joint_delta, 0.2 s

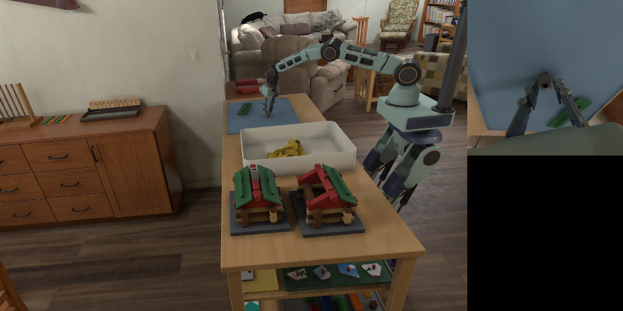R joints 28 69 -13 48 5 50 28, 631 -439 55, 13 -24 -96, 88 47 0, 35. Torso joints 390. Base. Camera 848 1384 764, 2 -87 -49, -100 3 -9

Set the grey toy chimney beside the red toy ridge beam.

R503512501487501502499465 B500500500
